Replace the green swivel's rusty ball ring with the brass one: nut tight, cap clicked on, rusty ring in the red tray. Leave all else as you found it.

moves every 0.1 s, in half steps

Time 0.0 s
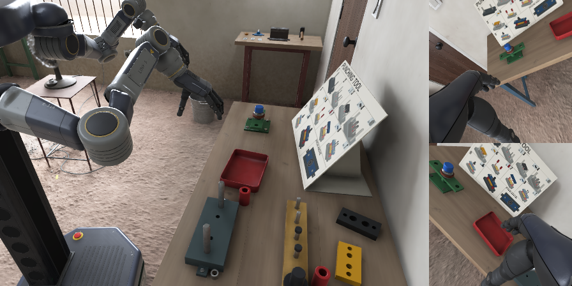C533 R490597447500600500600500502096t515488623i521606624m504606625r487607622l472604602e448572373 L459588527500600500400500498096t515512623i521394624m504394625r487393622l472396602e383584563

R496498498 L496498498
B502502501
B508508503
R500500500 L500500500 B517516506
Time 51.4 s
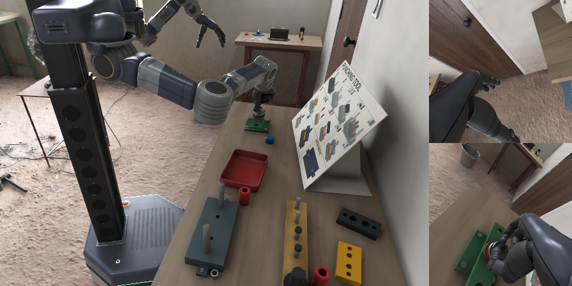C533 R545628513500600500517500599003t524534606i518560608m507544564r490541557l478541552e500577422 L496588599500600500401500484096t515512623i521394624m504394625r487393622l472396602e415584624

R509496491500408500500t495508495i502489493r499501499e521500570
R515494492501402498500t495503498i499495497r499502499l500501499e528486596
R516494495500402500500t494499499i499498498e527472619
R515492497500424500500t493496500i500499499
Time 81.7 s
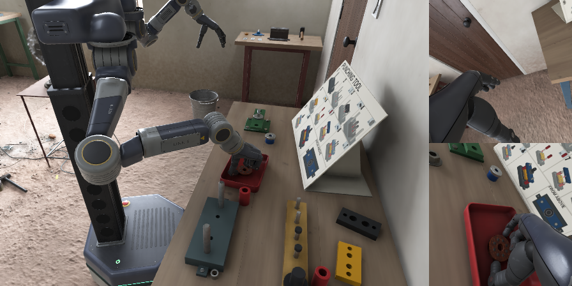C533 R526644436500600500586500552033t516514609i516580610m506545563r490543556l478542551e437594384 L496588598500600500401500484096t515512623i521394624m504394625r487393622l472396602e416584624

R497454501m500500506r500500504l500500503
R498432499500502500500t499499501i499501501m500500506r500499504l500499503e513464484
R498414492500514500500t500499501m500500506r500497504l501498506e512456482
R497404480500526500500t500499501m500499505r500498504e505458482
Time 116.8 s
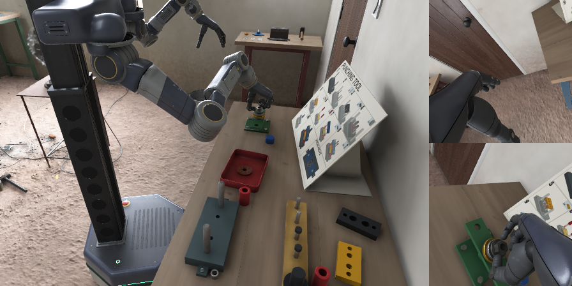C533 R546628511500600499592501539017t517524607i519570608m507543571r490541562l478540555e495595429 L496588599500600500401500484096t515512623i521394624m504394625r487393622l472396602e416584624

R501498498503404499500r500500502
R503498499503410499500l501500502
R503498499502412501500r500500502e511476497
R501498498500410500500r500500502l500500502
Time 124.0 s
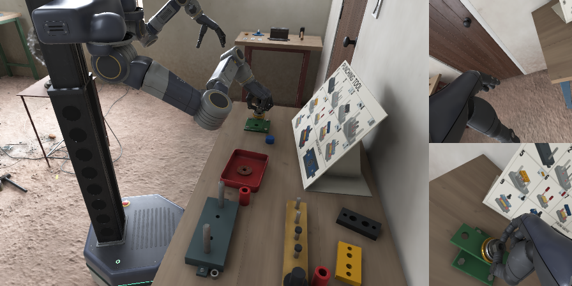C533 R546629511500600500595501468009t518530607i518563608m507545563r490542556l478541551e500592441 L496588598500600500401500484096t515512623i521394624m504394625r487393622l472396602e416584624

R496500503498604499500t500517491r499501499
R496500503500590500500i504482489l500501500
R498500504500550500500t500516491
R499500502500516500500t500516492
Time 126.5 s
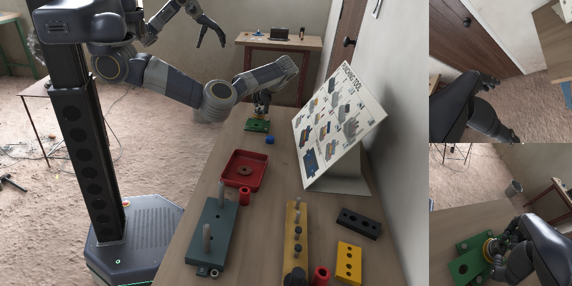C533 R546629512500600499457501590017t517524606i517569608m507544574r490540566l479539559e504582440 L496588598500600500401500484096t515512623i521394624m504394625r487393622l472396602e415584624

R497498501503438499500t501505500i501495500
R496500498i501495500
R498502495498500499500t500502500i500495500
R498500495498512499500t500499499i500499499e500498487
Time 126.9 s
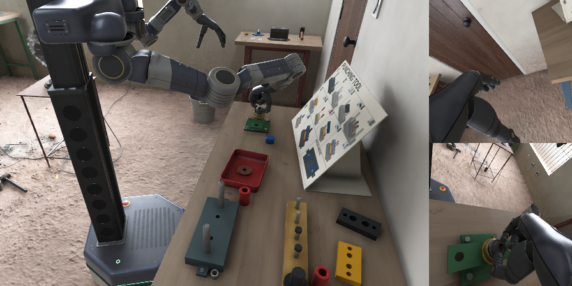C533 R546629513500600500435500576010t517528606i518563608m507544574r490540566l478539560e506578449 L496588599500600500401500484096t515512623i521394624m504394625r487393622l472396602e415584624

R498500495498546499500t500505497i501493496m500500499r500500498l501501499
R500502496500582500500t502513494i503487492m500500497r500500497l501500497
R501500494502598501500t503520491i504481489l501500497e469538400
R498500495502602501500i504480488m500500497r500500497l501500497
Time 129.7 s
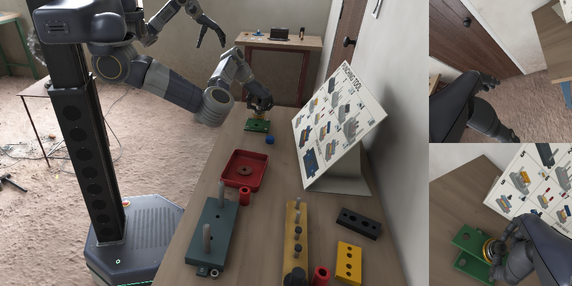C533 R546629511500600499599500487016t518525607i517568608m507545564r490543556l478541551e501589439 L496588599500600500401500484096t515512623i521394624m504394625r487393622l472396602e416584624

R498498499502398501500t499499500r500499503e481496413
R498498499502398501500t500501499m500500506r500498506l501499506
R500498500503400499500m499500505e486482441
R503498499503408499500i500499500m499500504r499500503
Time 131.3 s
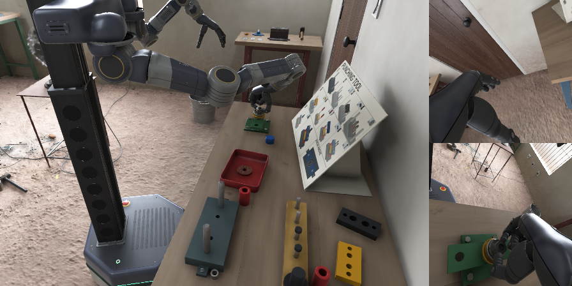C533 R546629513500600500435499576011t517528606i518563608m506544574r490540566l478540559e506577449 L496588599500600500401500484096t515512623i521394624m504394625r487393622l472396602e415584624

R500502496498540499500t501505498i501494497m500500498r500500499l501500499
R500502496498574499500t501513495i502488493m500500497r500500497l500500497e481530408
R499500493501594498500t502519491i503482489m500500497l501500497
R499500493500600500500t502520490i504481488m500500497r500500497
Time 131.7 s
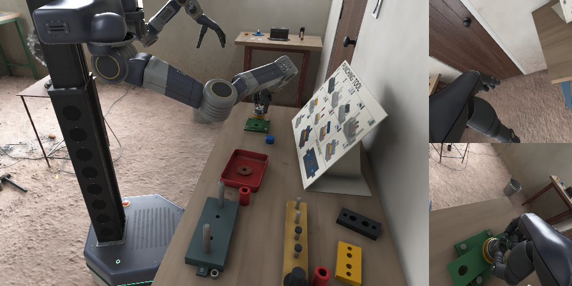C533 R547629512501600500477501597009t518529606i519563608m507544572r490540563l479540557e502583433 L496588599500600500401500484096t515512623i521394624m504394625r487393622l472396602e415584624

R496500495502598501500t502522488i504478486m500500497r500500497l501501498e473512427
R493500496502590501500m500500497l500500498
R495500497500586500500m500500497r500500497l500500498e485506469
R495500497500584500500t501520489i505478487m500500497l500500498
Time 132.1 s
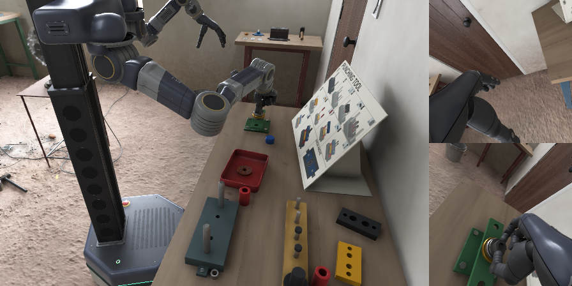C533 R547629511500600500545500589008t519530606i518563608m507544568r490540560l479540554e497585421 L496588598500600500401500484096t515512623i521394624m504394625r487393622l472396602e416584624

R494500499500582500500i504479487m500500497r500501497l500501498
R494500499500584500500t500519490i504480488m500500497l500501498
R493500501500590500500t499518490l500501498
R493500501500596500500t499517491i503481489m500501498r499501499e519508562
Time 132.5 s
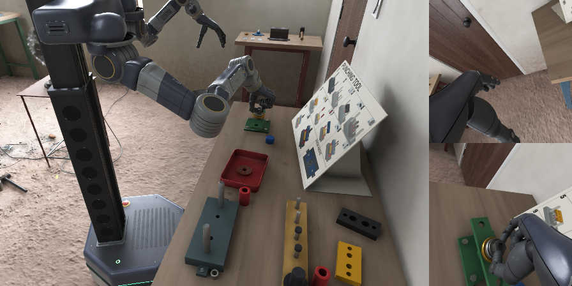C533 R546629511500600500590500544008t519530607i519563608m507544564r490541557l479541552e498587424 L496588598500600500401500484096t515512623i521394624m504394625r487393622l472396602e416584624

R495500502498600499500l500501499
R495500502498602499500t500516491i503482489r500501499e521502593
R496500503500602500500r500501499
R496500503499602502500t500515492i503483490
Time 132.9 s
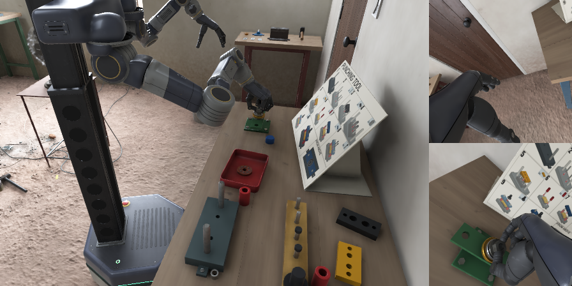C533 R546629511500600501595500470009t518530607i518563608m507545563r490542556l478542551e502588442 L496588598500600500401500484096t515512623i521394624m504394625r487393622l472396602e416584624

R496500503499602502500r500501499e504494608
R496500503498576499500t500515492
R499500502498534499500
hold
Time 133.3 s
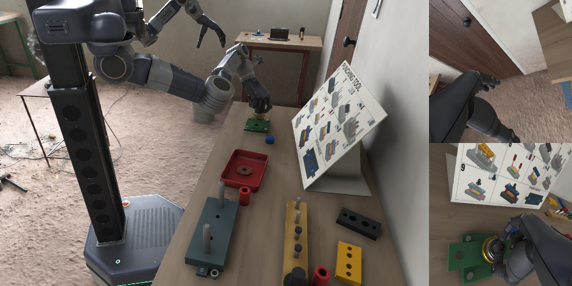C533 R545629511500600500567500426009t517530606i520563609m507545563r490543556l478542551e502587457 L496588599500600500401500484096t515512623i521394624m504394625r487393622l472396602e416584624

hold
Rt501514494
Rt500507497i500492496
R500498500500492500500t500499500i500500501
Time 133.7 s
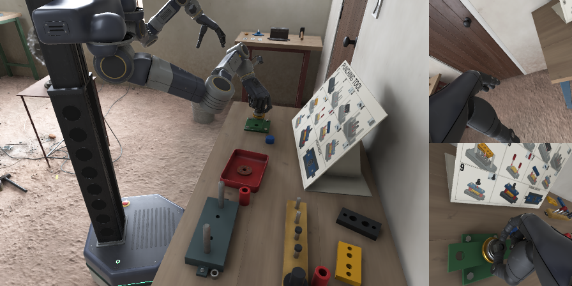C533 R545629511500600500567500425009t517530607i520563609m507545563r490543556l478542551e502587458 L496588599500600500401500484096t515512623i521394624m504394625r487393622l472396602e416584624

R500498500500456500500t500498500i500502500
R501498498500418500500t500497500i500503500e503500422
R500498496499400502500t500496500i500504499
R499498497499398502500t499495500i499505499m500499503r500498502l500499502e492498400
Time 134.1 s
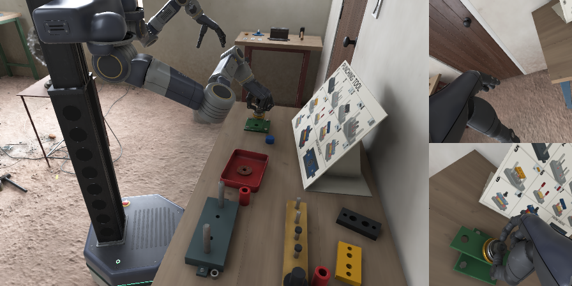C533 R546629511500600500598500478015t517526607i520567608m507545563r490543556l478542551e502587443 L496588599500600500401500484096t515512623i521394624m504394625r487393622l472396602e415584624

R499500497502398501500i498504499m500499506r500499503l500499503
R501498498502398501500t500499500i498502500m500500506r500500505l501498506e481496413
R500500500500400500500m500500506r500499506l500499504
R500498500501402498500m500500505r500499503l500500503e488478442
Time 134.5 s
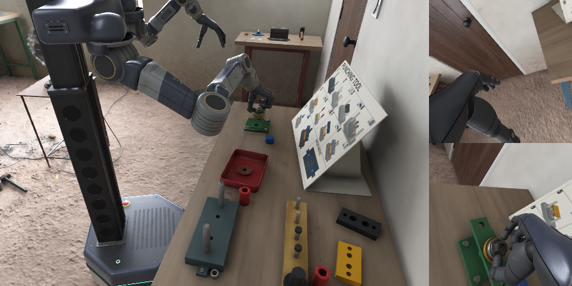C533 R546629512500600499586501552018t517524607i518570608m507544571r490541562l478540556e498586425 L496588599500600500401500484096t515512623i521394624m504394625r487393622l472396602e415584624

R501498498503408499500m500499504r500500502l500500502
R503496499502418501500r500500502e497484480
R503498499502422501500
R502498501502420501500r500500502l500500501
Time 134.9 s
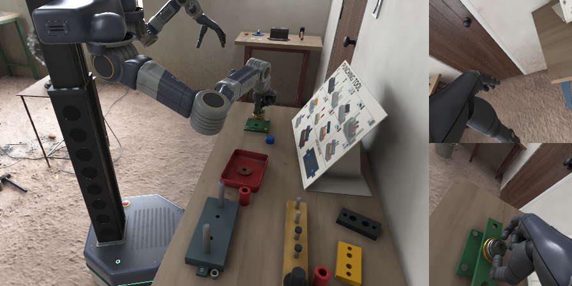C533 R546629512500600499545501589017t517524607i517570608m507543574r490541564l478540558e498583420 L496588598500600500401500484096t515512623i521394624m504394625r487393622l472396602e416584624

R499500502502416501500r500500502
R497498501500410500500
R497498501501402498500r500499501l501499501e529480577
R497498501501398498500
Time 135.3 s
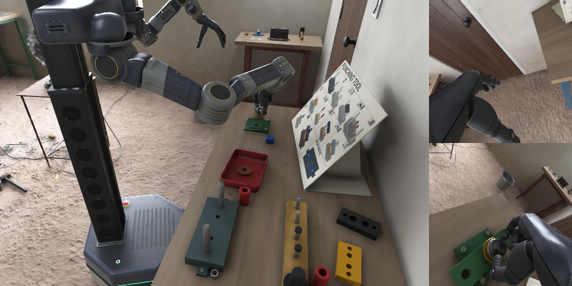C533 R546629512500600500469500595017t517524607i517570608m507543574r490540566l479539559e502582432 L496588598500600500401500484096t515512623i521394624m504394625r487393622l472396602e415584624

R497498501501402498500t501502500i500498500
R496500500500432500500t501505500i500494500
R496500498500472500500
R498500495500496500500i500494500
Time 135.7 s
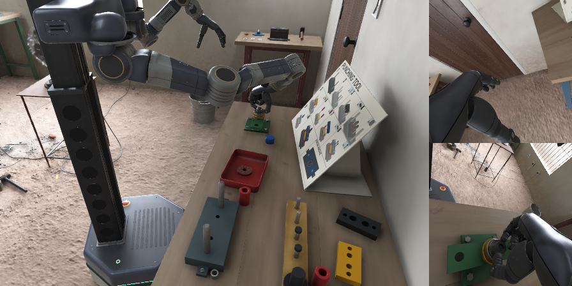C533 R546629513500600500434500575011t518528607i517564608m507543574r490540566l479539559e506577449 L496588599500600500401500484096t515512623i521394624m504394625r487393622l472396602e415584624

R498500495500508500500t499498499i500499499
R500502496500536500500t500504497i501494496m500500499r500500498l500500499
R500500496498572499500t501512495i502488493m500500497r500500497l500500497e485526413
R500498496498592499500t502519492i504482490
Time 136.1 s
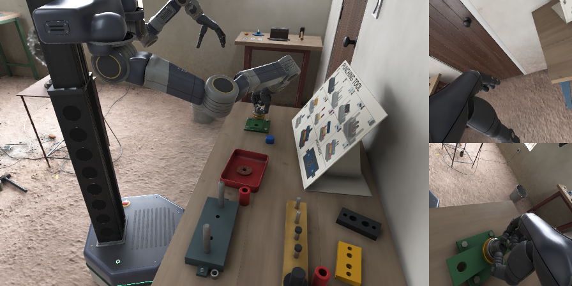C533 R546630512500600499466501594009t517529606i518563607m507543572r490540564l479539557e504580439 L496588599500600500401500484096t515512623i521394624m504394625r487393622l472396602e415584624

R498498495501598498500t502520490i504480488m500500497r500500497l501501497e472522408
R498500495503594499500m500500497r500500497
R496500495502588501500t502522488i505478486m500500497r500500497l501501498
R495500497500582500500m500500497r500500497l500500498
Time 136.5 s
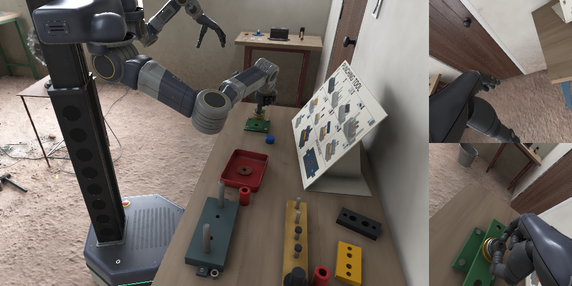C533 R547629512500600500534500594008t519530606i518563608m507543568r491540561l479540555e499583422 L496588598500600500401500484096t515512623i521394624m504394625r487393622l472396602e415584624

R495500497500580500500m500500497l500500498
R492500498500580500500t500520489m500500497r500501497l500500498
R492500498500582500500i504479487m500500497l500501498
R493500501500586500500t499518490i504480488m500501498r499501498
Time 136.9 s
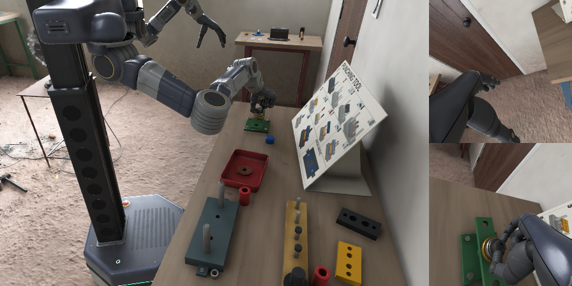C533 R547629511500600500577500564008t520530607i518563608m507543565r491541558l479540552e498582420 L496588598500600500401500484096t515512623i521394624m504394625r487393622l472396602e415584624

R493500501500592500500r499501499l500501499
R495500502500598500500t499517490m500501499
R495500502500600500500t499517491i503481489m500501499r500501499l500501499e521506588
R495500502498602499500r500501499
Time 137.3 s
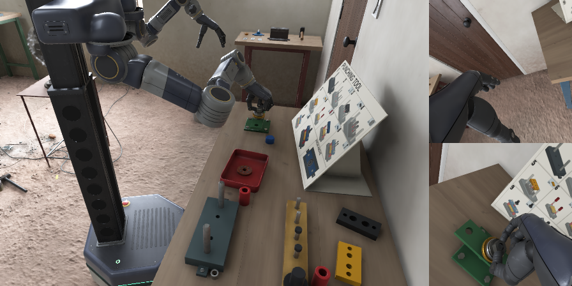C533 R546629511500600501600500497009t519530607i518563608m507545563r490542557l478542551e502585434 L496588598500600500401500484096t515512623i521394624m504394625r487393622l472396602e416584624

R496500503498602499500t499516491r500502499
R496500503500602500500e506498608
R496500503500590500500
R499500502497552501500i503482489
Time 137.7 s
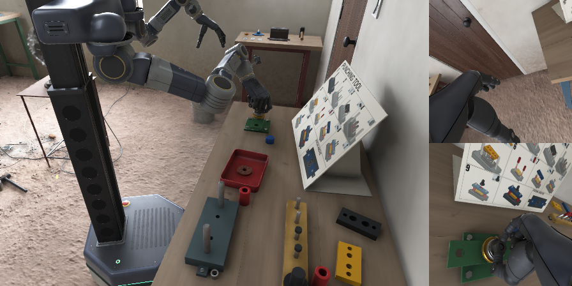C533 R545629511500600500569500427009t518530607i518563608m507545563r490543556l478542551e503586455 L496588599500600500401500484096t515512623i521394624m504394625r487393622l472396602e416584624

R499500502
hold
Rt501515492
Rt501510495i499487493
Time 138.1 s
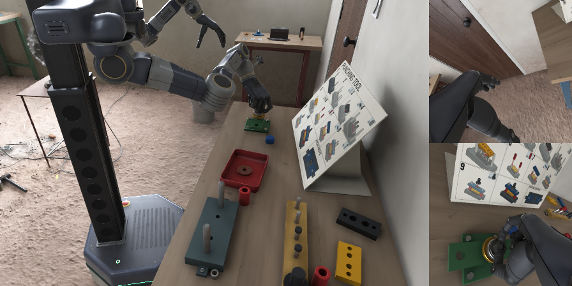C533 R545629511500600500567500425008t517530606i522562608m507545563r490543556l478542551e503585458 L496588598500600500401500484096t515512623i521394624m504394625r487393622l472396602e416584624

R500498500t500502499i499497499
R500498500500486500500t500499500i500501500
R501498498500448500500t500497500i501502500
R502498496502414501500t500495501i501503500e503498413
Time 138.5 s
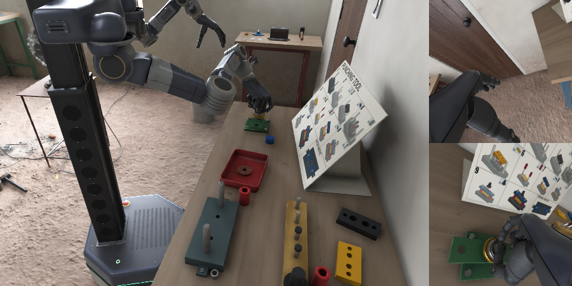C533 R546629512500600500584500446012t517528607i522565609m507545563r490543556l478542551e503586453 L496588599500600500401500484096t515512623i521394624m504394625r487393622l472396602e416584624

R500498496502400501500t500495500i500506499m500500501r500499501l500500501
R499498497500398500500i498505499m500499505r500498504l500498504e490496400
R498500499501396498500t500499499m500499506r500499503l500499503
R500498500503398499500i497500500m500500506r500499506l500499504e481492413
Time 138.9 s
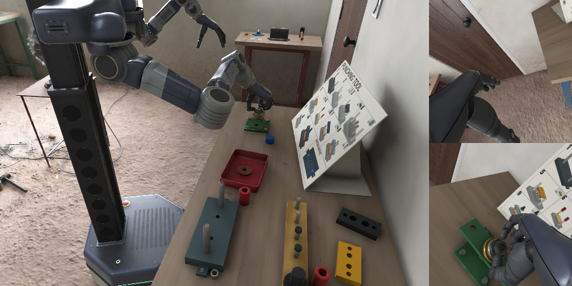C533 R546630511500600500598500521018t517524606i520570608m507544568r490542559l478541554e501585431 L496588599500600500401500484096t515512623i521394624m504394625r487393622l472396602e415584624

R501498498502404501500m500500506l500500503
R501498498500410500500i498499500m500499505l501498504e489476449
R501498498503416499500i498500500r500500502
R501498498502420501500r500500502l501499503
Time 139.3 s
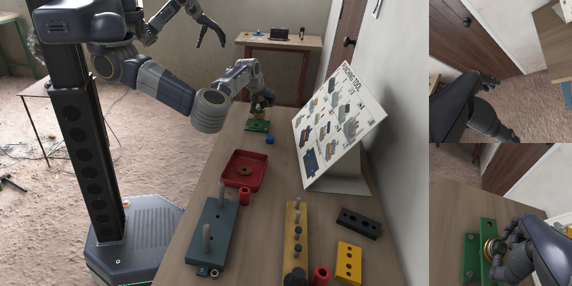C533 R546629511500600500564500577017t517524606i517569608m507543574r490541564l479539558e498581420 L496588599500600500401500484096t515512623i521394624m504394625r487393622l472396602e415584624

R502498501502422501500r500500502
R502496501501420498500
R498498499501420498500r500499501
R497500501500414500500e521498554
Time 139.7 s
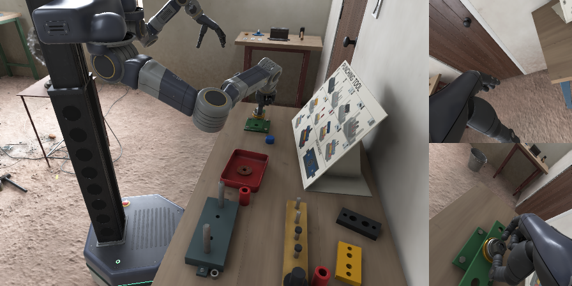C533 R546629512500600500509500600017t517524606i517569608m507543574r490540566l479539560e499583423 L496588598500600500401500484096t515512623i521394624m504394625r487393622l472396602e415584624

R497500501500406500500
R497498501500404500500
R497498501500406500500
R497498501501424498500t500505500i500495500
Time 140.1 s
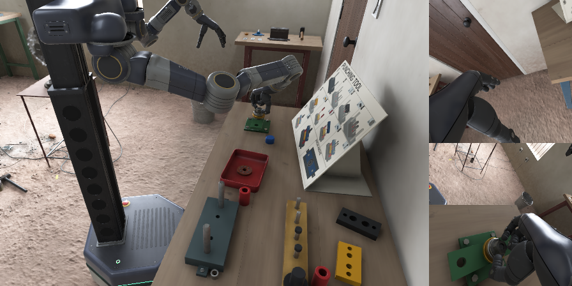C533 R546629512500600500442500582016t517525606i517569608m507543574r490540566l479539560e505579442 L496588599500600500401500484096t515512623i521394624m504394625r487393622l472396602e416584624

R496500500501462498500
Ri500495500e504486514
R498500495500504500500t500498500i501495500
R500500496500526500500t500499500i500498499
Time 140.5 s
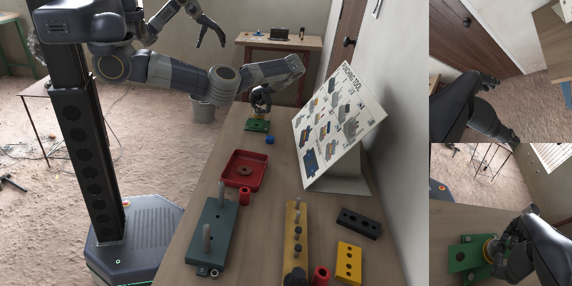C533 R546629513500600500437500578011t517527606i518563608m507543574r490540566l479539560e506576448 L496588598500600500401500484096t515512623i521394624m504394625r487393622l472396602e415584624

R500502496500562500500t501506497i501493496m500500498r500500498l500500498
R501500494500588500500t501513495i502489493m500500497r500500497
R499498493500598500500t502516494i503485492m500500497r500500497l501500497e472524404
R498498495500598500500t502518492i504482490m500500497r500500497
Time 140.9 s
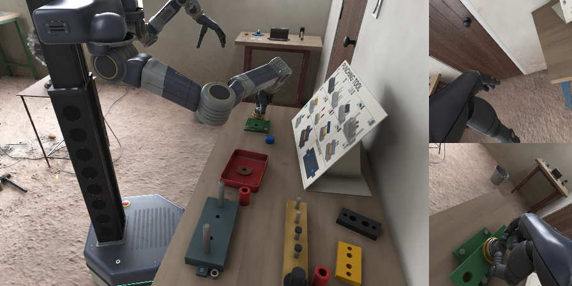C533 R546630512500600499498501600009t518529606i518563608m507543571r490540563l479539557e502581429 L496588598500600500401500484096t515512623i521394624m504394625r487393622l472396602e415584624

R497500496502590501500t502519490i504480488m500500497r500500497l501501497
R496500495503582499500i505480487m500500497r500500497
R495500497501578498500m500500497r500500497l500500498
R495500497500576500500m500500497r500500497l500500498
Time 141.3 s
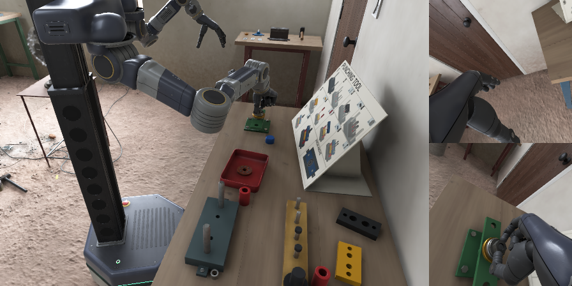C533 R547630511500600500556500583009t519530606i518563608m507543567r490540559l479540554e498581419 L496588598500600500401500484096t515512623i521394624m504394625r487393622l472396602e416584624

R494500499500576500500t500518490i504480487m500500497l500500498
R494500499500582500500
R493500501500588500500i504481487m500501498r499501499l500501498
R493500501499592502500
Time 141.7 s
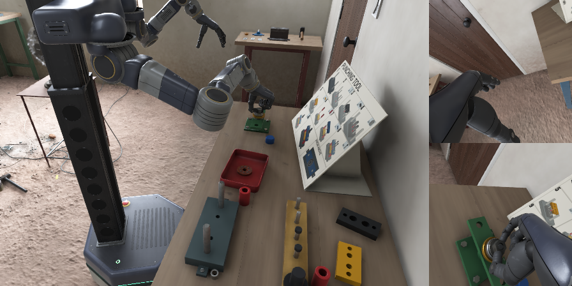C533 R546630511500600501591500541009t519530606i519563608m507544564r490540558l479540552e500582423 L496588598500600500401500484096t515512623i521394624m504394625r487393622l472396602e416584624

R495500502499598502500e523506585
R495500502498602499500t499517491i503481488m500501499r500501499l500501499
R496500503498604499500e516504606
R496500503498594499500
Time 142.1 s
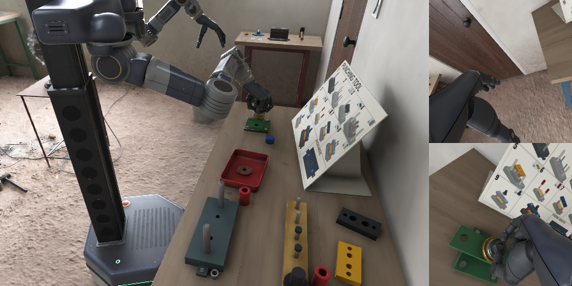C533 R545630511500600501591501459009t518530607i518563608m507545563r490541556l478542551e504583442 L496588598500600500401500484096t515512623i521394624m504394625r487393622l472396602e416584624

R496500503498578499500t500516491r500502499
R497500501498568499500
R499502502499564502500e496494568
R499502502499564502500
